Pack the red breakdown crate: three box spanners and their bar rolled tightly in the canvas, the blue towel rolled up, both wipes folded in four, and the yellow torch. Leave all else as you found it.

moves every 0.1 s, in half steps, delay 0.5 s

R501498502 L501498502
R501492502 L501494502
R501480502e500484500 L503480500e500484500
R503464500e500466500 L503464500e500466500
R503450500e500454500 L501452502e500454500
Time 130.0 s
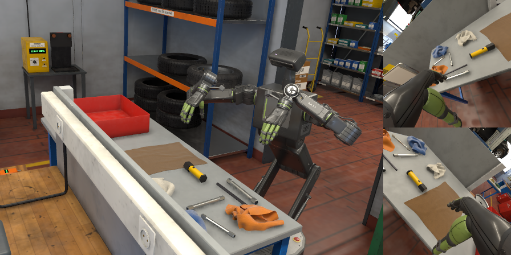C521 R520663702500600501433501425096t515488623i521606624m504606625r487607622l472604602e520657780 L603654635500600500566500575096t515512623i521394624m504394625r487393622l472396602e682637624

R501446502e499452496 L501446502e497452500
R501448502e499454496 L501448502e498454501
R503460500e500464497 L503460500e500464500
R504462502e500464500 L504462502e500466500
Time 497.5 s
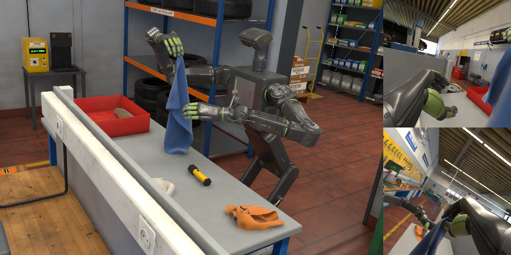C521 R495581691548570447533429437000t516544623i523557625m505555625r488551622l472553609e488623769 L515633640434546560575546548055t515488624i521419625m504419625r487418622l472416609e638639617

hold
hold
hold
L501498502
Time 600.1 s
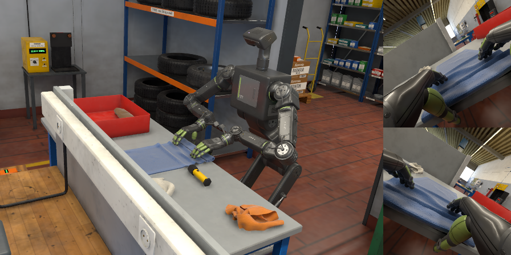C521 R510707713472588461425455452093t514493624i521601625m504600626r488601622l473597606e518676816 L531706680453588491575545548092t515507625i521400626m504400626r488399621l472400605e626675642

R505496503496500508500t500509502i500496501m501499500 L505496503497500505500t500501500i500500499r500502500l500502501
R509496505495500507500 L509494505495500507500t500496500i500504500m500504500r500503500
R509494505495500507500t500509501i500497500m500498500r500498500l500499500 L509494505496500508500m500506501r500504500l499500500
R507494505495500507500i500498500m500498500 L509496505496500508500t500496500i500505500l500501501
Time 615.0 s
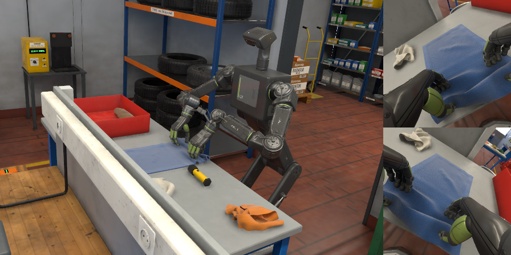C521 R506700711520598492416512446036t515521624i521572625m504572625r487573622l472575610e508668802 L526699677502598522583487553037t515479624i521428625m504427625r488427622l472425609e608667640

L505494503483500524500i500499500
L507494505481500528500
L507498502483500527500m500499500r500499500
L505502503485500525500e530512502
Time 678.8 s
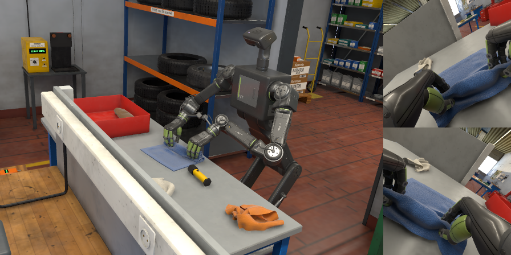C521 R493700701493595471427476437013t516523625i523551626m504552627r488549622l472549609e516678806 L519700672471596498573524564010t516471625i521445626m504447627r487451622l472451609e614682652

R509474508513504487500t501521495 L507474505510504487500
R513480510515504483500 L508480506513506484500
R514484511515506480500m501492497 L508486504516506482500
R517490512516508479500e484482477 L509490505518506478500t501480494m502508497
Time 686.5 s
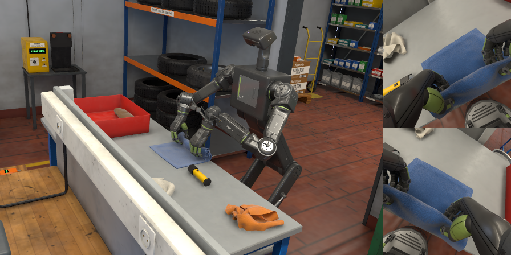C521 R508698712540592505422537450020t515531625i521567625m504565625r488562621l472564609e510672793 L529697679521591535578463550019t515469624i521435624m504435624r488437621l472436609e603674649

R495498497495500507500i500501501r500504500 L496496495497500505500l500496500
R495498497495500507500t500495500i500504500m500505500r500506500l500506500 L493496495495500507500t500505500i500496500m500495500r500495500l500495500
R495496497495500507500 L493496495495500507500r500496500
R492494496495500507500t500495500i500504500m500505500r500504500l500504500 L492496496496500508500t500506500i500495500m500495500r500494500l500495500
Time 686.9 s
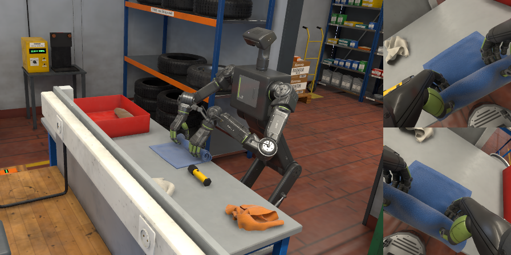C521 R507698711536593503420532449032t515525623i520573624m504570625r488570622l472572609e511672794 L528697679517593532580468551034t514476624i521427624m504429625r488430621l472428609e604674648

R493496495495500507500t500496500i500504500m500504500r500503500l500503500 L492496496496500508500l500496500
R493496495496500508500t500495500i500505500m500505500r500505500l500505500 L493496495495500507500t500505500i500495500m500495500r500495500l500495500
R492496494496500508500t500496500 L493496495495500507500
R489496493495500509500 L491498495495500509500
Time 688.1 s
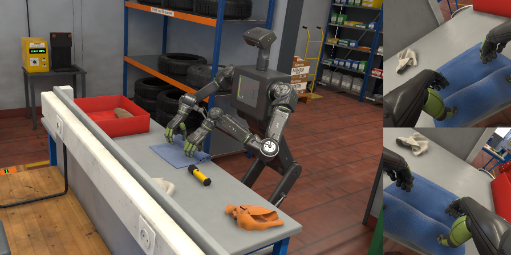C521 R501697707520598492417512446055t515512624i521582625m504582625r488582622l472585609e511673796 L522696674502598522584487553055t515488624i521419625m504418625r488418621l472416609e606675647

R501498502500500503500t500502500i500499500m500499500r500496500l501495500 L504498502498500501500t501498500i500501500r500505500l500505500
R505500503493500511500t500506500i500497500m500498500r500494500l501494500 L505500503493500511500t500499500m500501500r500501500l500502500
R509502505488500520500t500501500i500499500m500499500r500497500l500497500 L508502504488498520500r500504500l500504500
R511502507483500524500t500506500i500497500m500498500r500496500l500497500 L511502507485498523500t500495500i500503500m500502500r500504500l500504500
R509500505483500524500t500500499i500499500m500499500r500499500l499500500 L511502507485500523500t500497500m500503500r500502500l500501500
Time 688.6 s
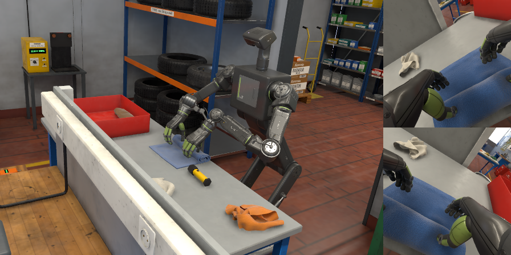C521 R499697706514598488416506447056t515511624i521582625m504582625r488582622l472585609e511673797 L520696673495598518584494553056t515488624i521418625m504418625r488417621l472415609e608675647

R508504506485500525500t500505500i500497500m500498500r500497500l500497500 L509504505485500525500t500493499i500504500r500504500l500503500
R508504506485500525500t500501500m500497500r500501500l500501500 L508504504485500525500t500499500m500503500r500500501l500500499
R509506505483500524500t500505500i500497500m500498500r500498500l500497500 L509504505485500525500t500495500i500503500r500504500l500504500
R509506505486500521500t499500500i500500501r500501500l500501500 L509504505485500523500t500502501i500500501m500501500r499500500l500500499e535510505
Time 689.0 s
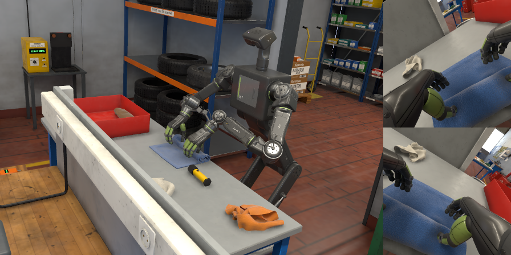C521 R500697706505598483416494447052t515514625i521580625m504581625r488578622l473580609e513675800 L520696673486598512584506554054t515487624i521419625m504419625r488420621l472419609e611677648

R516506510491500515500t499499500i500499500m500499500r500501500l500501500 L516504510490500513500t499502501r500499500l500499500
R521506514t499496501e510504518 L521504514
R524506517t499494501 L527506517t499505501i500501500
R526504520t499492501 L528504516t499506500
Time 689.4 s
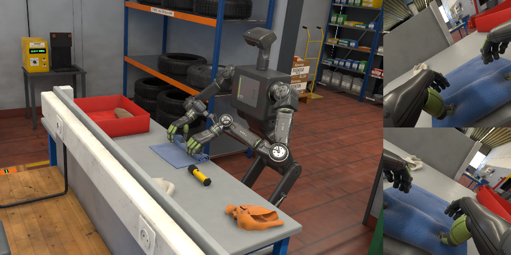C521 R501697707487595470419472448046t516517624i521578625m504578625r488576622l472578609e517678807 L521697674468595500581527552045t516482624i521423625m504422625r488423622l472422609e619680649

R529504520 L530502517t498508500
R528498519i500499500m500499500r500499500l500499500 L528498519502500499500t498507500m500501500r500501500l500501500
R520482512503502495500t498493500 L520482512503500495500i500501500
R513466510507502489500t498492500i500501500m499500500r500501500l500501500 L515466509505500491500t498507501i500500499r500500499l500499500
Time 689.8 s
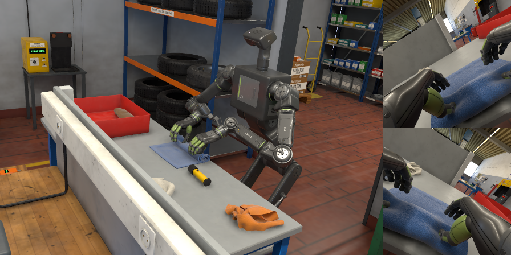C521 R504698709478591465422462450040t516522624i521576625m504577625r488577622l472579609e521681812 L525697676460591495578537550042t516479624i521422626m504423625r487423622l472421609e625682650

R517466512i500501500m500501500r500501500l500501500 L519466510504500492500l500499500
R527474517t500497500i500504500m500503500r500504500l500504500 L525474515t500503500i500496500m500497500r500496500l500496500e495496497
R532486520498498504500t501501500m500503500r500503500 L532486520497500503500t501500500e510500500
R532494520496500508500t501499500i500505500m500505500r500505500l500505500 L535494521496500508500t501501499i500495500m500494500r500494500l500495500
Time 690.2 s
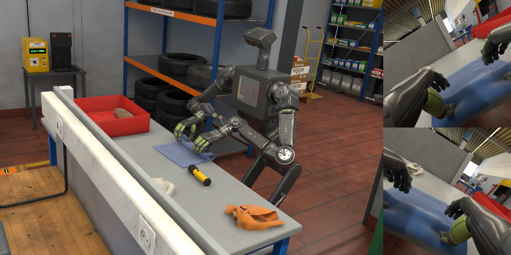C521 R510697713479591465422463450043t516519624i521576625m504577625r488577622l472579609e523681815 L530696680460592496578536550044t515482624i521423626m504423625r488423622l472421609e628684651

R528504519493500511500e515506521 L530504517493500511500
R525510515492500512500t500496500i500505500m500506500r500505500l500505500e519506526 L523510515490500513500t501504500i500495500m500494500r500495500l500495500
R517514512491500515500i500504500m500504500e524506529 L516512510490500516500
R511514507490500519500t500495500i500505500m500505500r500505500l500504500e526506528 L511514507491500518500t500505500i500495500m500496500r500496500l500496500
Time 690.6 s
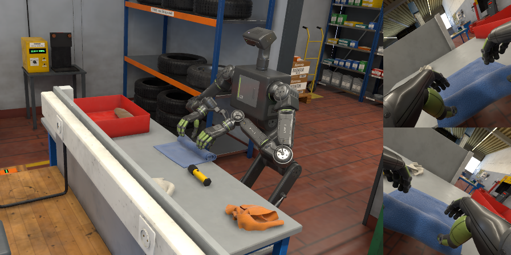C521 R514691716482593468420467450051t514512624i521578625m504578625r488579622l472581610e522681813 L535690683464593497580533551051t514488625i521422625m504422625r488422622l472419609e626683650

R508516504488500520500t500496500i500504500r500504500l501502500e523504525 L507516505490500519500t500504500i500496500m500497500r500496500l501500501
R505516503488500517500t500495500i500505500m500505500r500505500l500504499 L505518503488500517500t500505500i500494500m500495500r500494500l500496499
R504516502488500517500t500496500i500504500m500504500r500504500 L505518503488500517500t500504500l500496499
R504518502488500517500t500495500i500505500m500505500r500505500l500505498 L504516502488500517500t500505500i500495500m500495500r500495500l500495498
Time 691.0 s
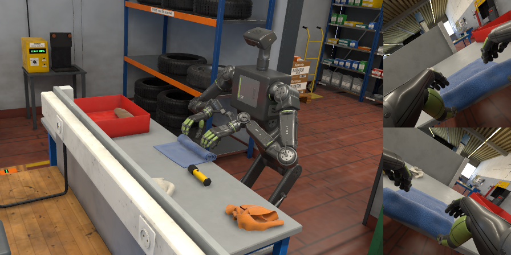C521 R519692719475589463423458451058t515510624i521583625m504584625r488584622l472587610e526682818 L540692686456589492576542549059t515490624i521417625m504416625r487416622l472413609e632685652

R504516502488500517500t500495500i500504500m500504500r500504500 L504516502490500519500t500504500i500496500m500496500r500496500l500495498
R501516502488500517500t500495500i500505500m500505500r500505500l500505498 L501516502490500519500t500505500i500495500m500495500r500495500l500495498
R497516500490500516500t500496500 L499516498490498516500i500497500
R495514497491500515500t501500500i499500500m500501500r500501500l500502499 L493514495490498513500t500501500i500501500m500499500r500501500l499500500
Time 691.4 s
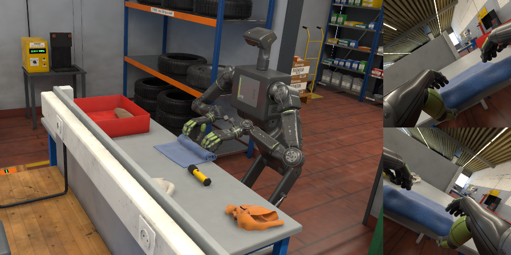C521 R520695720464582456429445455067t515506624i521588625m504588625r487588622l473590609e531683823 L541694687445583486571555545068t515494624i521412625m504412625r487411622l473411609e640685654

R488510492491500515500t500501500i500499500m500499500r500499500 L489512493490500513500t500499500i500502500m500501500r500502500l500502501
R484510490492500512500t500504500i500496500m500496500r500496500l500497501 L484510490493500513500t500496500i500504500m500504500r500504500l500503501
R481508487493500511500t500507501m500498500l500498501 L480508488493500511500t500492501m500502500
R479504486495500509500t500502500i500498500m500498500 L479504486495500509500t500498500m500502500e484498493
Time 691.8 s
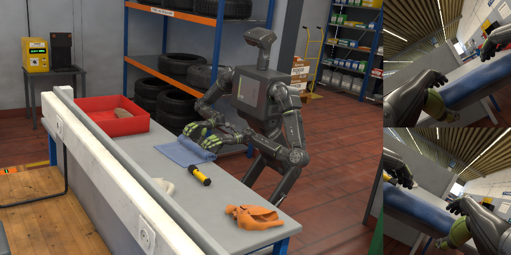C521 R520699720452571449439431461080t515499624i521594625m504594626r487595622l473594607e535684827 L541698687433571478561569539080t515501624i521405626m504406625r487405622l473404607e646686656

R485502491t500508501i500496501m500498500 L485502491t500492500i500504500m500502499e488498492
R495500497t500498500i500499500m500499500 L495500497t500503500i500499500m499500500
Ri500501500 Lt500502500i500499500m500501500
Rt500497499
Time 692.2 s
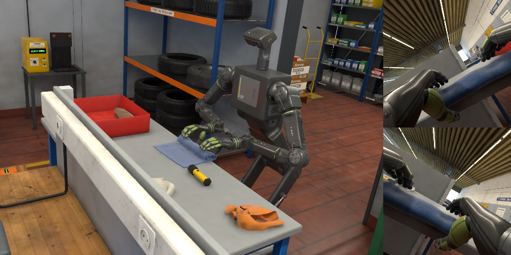C521 R517702718446563445446423466077t515501624i521593625m504593625r487593622l473594607e537685827 L538701685427563474554577535077t515499625i521408626m504407625r487407622l472406607e646687658

Ri500501500
hold
R500500500
R499500498 L500500500m500499500
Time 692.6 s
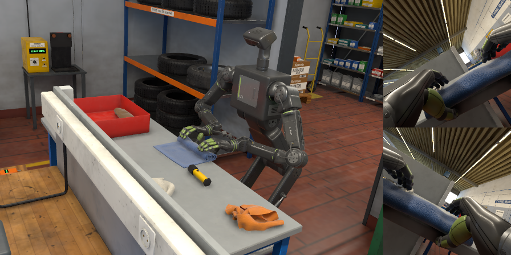C521 R515702716444560443448421467071t515504625i521590626m504591626r487592622l473593608e536686825 L535701683425560473551579533072t515495625i521410626m504409625r487408622l473406607e644687657

hold
hold
Rt500501500 L500498500
hold
Rt500504501m500499500r500498500l500498501 Li500501500m500501500r500503500l500502501
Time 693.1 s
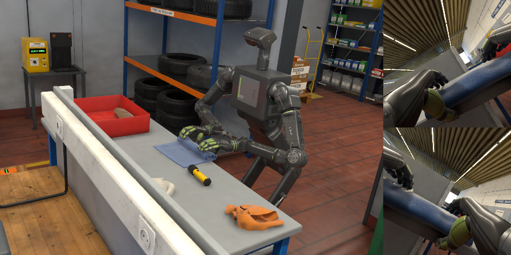C521 R515702716444560444448421467074t515502624i521591626m504591626r487592622l473593608e536686825 L535701683425560473551579533074t515498625i521409626m504409625r487408622l473406607e644687657

R501498502t500509501i500497500m500498500r500494500l500495501 L501498502t500495500i500503500m500502500
R504498502r500495500 L504498502t500497500i500504500m500505500r500505500l500504502
R504498502t500508500 L504498502i500504500r500503500
Rt500507500i500498500m500499500r500498500l500499500 L504498502t500498500i500504500m500505500r500504500l500505501
R501498502i500498500m500498500r500498500l500499500 Li500504500m500504500r500503500l500504500
R501498502t500506500i500497500m500497500r500497500l500498500 L503498500t500498500i500505500m500505500r500505500l500503500
R501498502l500498500 L504498502t500497500i500504500l499499499
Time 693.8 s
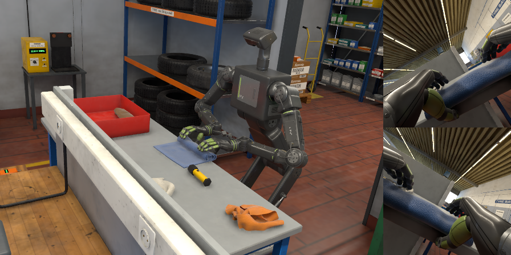C521 R515702716444561444448421467072t515503625i521591626m504591626r487590622l473591609e536686825 L535701683425560473551579533073t515497625i521410626m504409625r487410622l472408608e644687657

R503496500t500506500i500497500m500497500r500497500l500497500 Lt500492500i500505500m500505500r500505500l499497498
R504496502i500497500m500497500r500497500l500497500 L503498503t500498500i500501500m500501500r500505500l499503498
Rt500506500i500497500r500497500 Lt500494500i500504500m500503500r500506500l499504498
R501498502t500506499i500497500m500497500r500497500l500497500 L503498503t501488498i500508499m500505499r500506500l499507498
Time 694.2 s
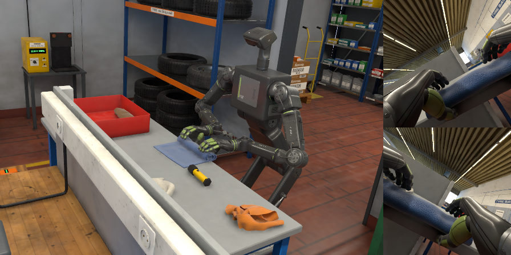C521 R515702717444561444448421467063t515509625i521587626m504588626r488585622l473587609e536686826 L536701684425560473551579533063t515493625i521415625m504415625r488415622l473416611e644687657

R501498502t500506499i500497500m500496500r500496500l500497500 L504498502500500497500t501486498i500509499
R504500502500500497500t500506499i500497500l500497500 L503500500t501487498i500509499m500507499r500506500l500505500
Rt500506499i500496499m500496499r500496500l500496500 L503502500502500499500t500491498i500508499m500507499r500507500l500506500
R501500502502500499500t500505499i500496499m500496499r500496500l500496500 L501502502502500499500t500494499m500507500r500507500l500507500
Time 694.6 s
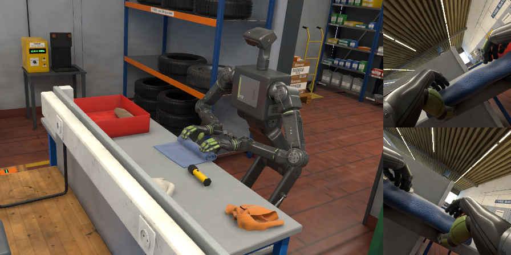C521 R516702717444561444448421467056t515513625i521584626m504585626r488582622l473584609e537686826 L537701684425560473551579533054t515488625i521420626m504419625r488421622l473419611e645687657

R501502502503500497500t500505500i500496500m500496500r500496500l500496500 L501500502502500499500t499500500i500502500r500506500l500506500
R501502502i500497500m500497500r500497500l500497500 L501500502502500499500t500501501i500501501r500505500l500504500
R503502500500500497500t500504500i500497500m500497500r500497500l500497500 L503502500502500496500t500500501i500502500m500502500r500504500l500503500
R504502502500500497500t500504500i500496500m500497500r500497500l500497500 Lt500497500i500503500m500503500l500503500
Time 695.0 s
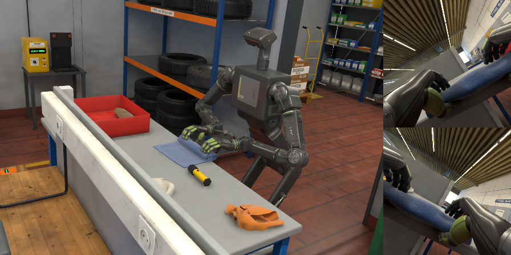C521 R516702717444561444448422467048t515518624i521581626m504581626r488578622l473581609e537686826 L537701684426561473552578533035t516476623i521428625m504425624r488426622l472425609e645687657

R503500503502500499500t500504499m500497500r500496500l500497500 L504502502i500504500m500503500r500504499l500503500
R501500502503500497500t500504499i500496500m500497500l500497500 L503502503502500499500t500498500i500503500l500503500
R503502500t500505499i500496500m500496500r500497500l500497500 L503502503503500497500i500503500m500503500r500504499
R503502500500500497500t500505499i500495499r500497500 Lt500497500i500503500m500503500r500504500l500502500
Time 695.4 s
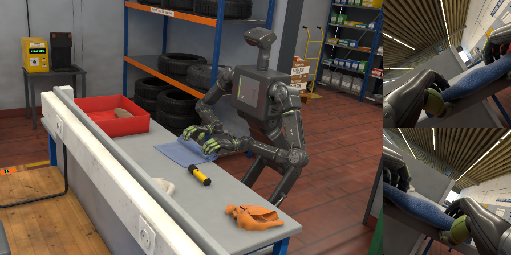C521 R517703717445563444446423466038t515523624i521576625m504577625r488574622l473576609e537686826 L538702685427563474554577535027t516474623i521433625m504431624r487434622l472433609e645687657

R504502502t501506499i500495499m500496499l500498500 L503502500500500497500t500495499i500504499m500504500r500505500l500502500
R503502503502500499500t501507499i500494499m500496499r500497500l500498500 L504504502502500496500t500493499i500506499l500502500
R501498502506500492500t501507498i500494499m500496499l500498500e490496498 L503498500507500489500t500492498i500507498m500505499r500505499l500503500
R497488500514500479500t501508498i500494499r500497500l500498500 L499490498512500480500t500492498m500505499
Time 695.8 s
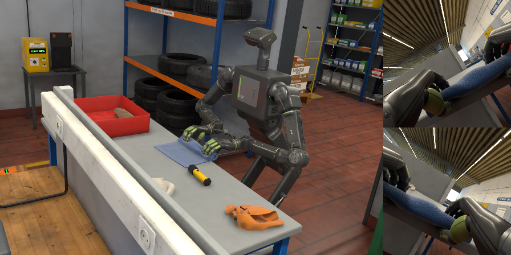C521 R517703718446564445445424465032t515526623i521573625m504574625r488571622l473572609e537686827 L538702685428564474555576535023t516472623i521435625m504433625r487436622l472436609e646687657

R496482498517500470500i500494499m500496499r500497499l500498500 L497484497517500473500t501491497i499508498m500506498r501505498l500502500
R497480497519500469500m500497500l500498500 L497480497520500471500t501491498
R497478497520500471500t500505499i499495499m500497500r500497500l500498500 L496478498520500471500t500495499i500505499m500503499l500501500e462492482
R495480497519500472500t500506499i499495499l500498500 L495480497519500469500t500499500i500503500m500502500r500501500l500501500
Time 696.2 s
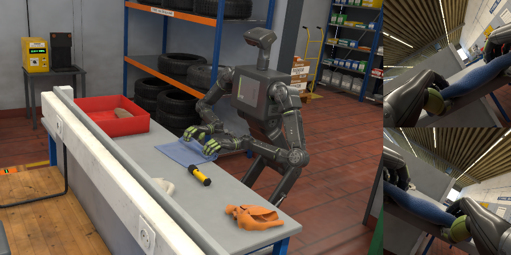C521 R518703718448566446444426464023t516532623i521570625m504570625r488569622l473570609e537686827 L539702685429566475557574536018t516469623i521437625m504435625r487437623l472438609e646687657

R493480495517500470500m500497500r500498500l500498500 L493480495519500469500t500498500m500502500l500502500
R493482495519500469500t501507498i500495499r500498500l500498500e461488462 L492482496519500469500m500503500
R492486494520500471500i500495499m500497499r500498500l500498500e460484458 L491484495519500472500t500496499i500504499l500502500
R489486493520500471500t501508498i500494499r500498500l500498500 L489486493519502472500t500494499i500504499m500503499
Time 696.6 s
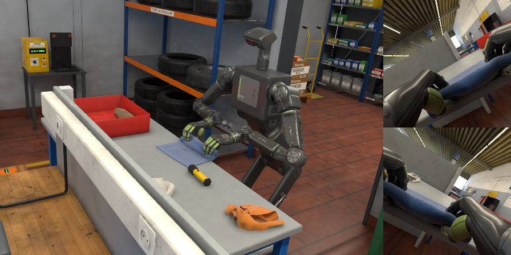C521 R518700718463582455430444456017t516535622i521567624m504567624r488566621l473567609e533684825 L539699685444581485570556545014t516468623i521439625m504438625r488441621l472441609e642686655

R489488493519500469500 L489488493519502469500
R488490492519500469500m500498500r500498500 L489490493519500469500l500501500
R488492492520500471500t501509497m500497500l500499500 L488490494519500472500i500504499m500503499
R488494492520498471500i500495499 L487494493517500470500
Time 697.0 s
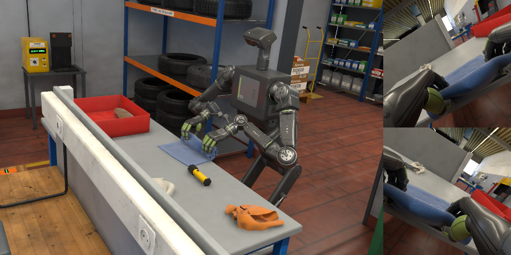C521 R517697718482593468420467449015t515535623i521565624m504565625r488564622l473565609e526682818 L538696685464593497580532551016t516470624i521440625m504439625r488441622l472442609e632684652

R488498492517500470500l500499500 L485498491517500470500
R488500492516500472500t501510497r500499500 L485500491519500472500l500501500
R488502492517500473500l500499500 L488500492517500473500
R488502492517500476500i499495499m500497499 L488502492515500477500t500493498e465484498
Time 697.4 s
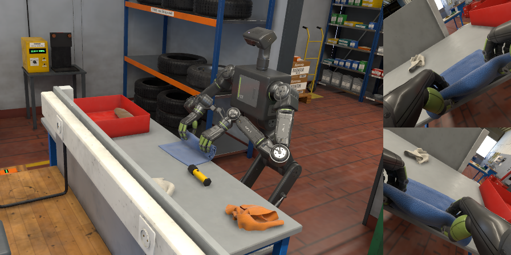C521 R515695716504598482416494447014t515534623i521564624m504564624r488562622l473563609e519679808 L536694683485598511584506554015t515470624i521441625m504440625r488441622l472444609e621682650

R488504492514500479500r500498499 L488504492514500479500
R488504492512500480500i500494499 L488506492512500480500e472484497
R488506492512500483500l500499500 L488506494512500483500e476476489
R488506492510500484500t502511497r500499500 L489506493510500484500e479472484
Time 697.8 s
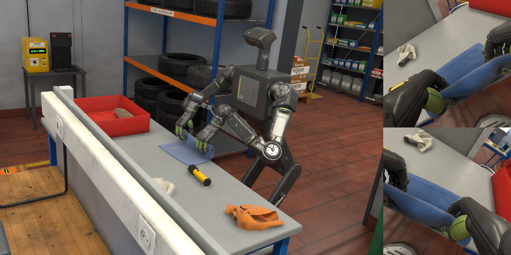C521 R512695715526597495417519447014t515534623i521563624m504563624r488561622l472562609e515677800 L533694682507597525582480553014t515470624i521442625m504441625r488442621l472444609e611679650

R493506495508500488500 L492504494507500489500e484476487
L497502497503500495500
R501498502i499494499m500497500r500499500l500499500
Rt501512496
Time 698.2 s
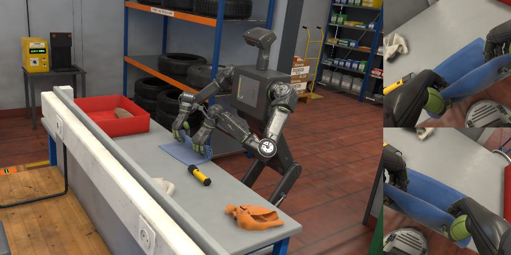C521 R510696713540592504421536450013t515534623i521563625m504562624r487560622l472562609e513675793 L531695680521592534578464550014t515470624i521442625m504441625r488442621l472445609e604676650

Rr500498500
Rt501513496i500494498m501497499l500499500
R500500500 L500498500
R497500497502500499500m500497499 L496500498502500499500
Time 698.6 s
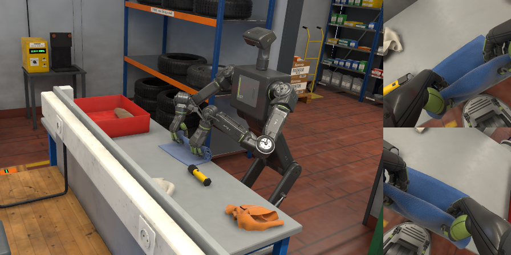C521 R508697712547588509425546452013t515534624i521562625m504562624r487560622l472561609e512674789 L529696679529588539575454548014t515470624i521442625m504441625r488442621l472445609e601671647

R493502495 L495502497
R495500497 L495500497
R499498498497500503500 L496498498497500503500m500502500
R499496498497500505500 L497496500497500505500t500494499
R498496501497500505500 L500496500497500505500t500495499
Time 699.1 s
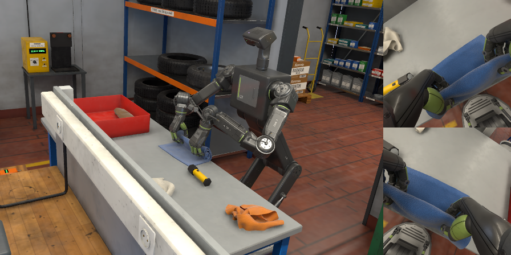C521 R508698712547588509425545452012t515534624i521562625m504562625r487558622l472560609e512674789 L529696679528588539575454548014t515470624i521442625m504441625r488442621l472445609e601672647

R500496500497500505500t501509497i500495499r500501500l500501500 L500496500497500505500t500496500i500501500m500501500r500499500l500498500
R499498498497500505500t500500499i499500500m500502500r500505500l500506500 L499498498497500505500t500499500i500496500m500496500r500495500l500493500
R499498498497500505500t500495500i500503500m500504500r500507500l500508500 L499498498497500505500t500501500i500494500m500494500r500493500l500490500
R497496500497500505500t500492500i500506500m500506500r500509500l500509500 L500496500497500505500t500502500i500494500m500493500r500493500l500491500
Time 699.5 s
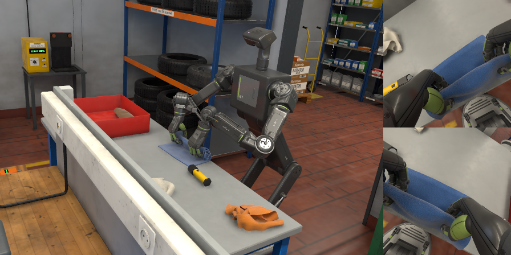C521 R507698711547587510425546452012t515534624i521562625m504562625r487558622l472560609e512673789 L528697678529587539575454548014t515470624i521442625m504441625r488442621l472445609e600671648

R497496500497500505500t500492500i500506500m501506500l500507500 L500496500495500507500t500505500i500493500m501492500r500494500l500491500
R499496498495500507500t500491500i500507500m501506500r500506500l500506500 L499498498495500507500t500505500i500494500m500495500r500495500l500493500
R499496498495500507500t500494500i500504500l500504500 L499498498497500505500t500506500i500495500m500495500r500495500l500493500
R497496500497500505500t500495500i500504500m500505500r500506500l500506500 L496496498497500505500i500497500r500496500l500494500
